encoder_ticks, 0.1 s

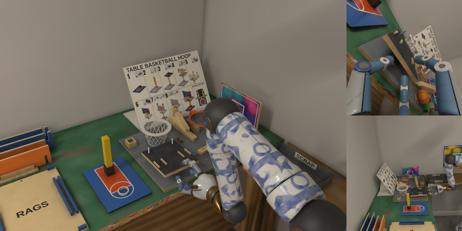R joints 2 71 -9 125 -8 -100 66, 582 -49 871, 99 4 -11, 9 -86 50, 52, tips 0 -34 146, 29 17 147, -30 17 146. Torso joints 583. Base. Camera -142 467 1657, 72 -45 -53, -53 -85 1
2071,2858,1950,3469,1957,908,2795,52,0,-34,146,29,17,147,-30,17,146,583,0,0,2048

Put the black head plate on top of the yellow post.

2073,2868,1957,3403,1958,955,2798,51,0,-33,146,29,17,147,-30,17,146,583,0,0,2048
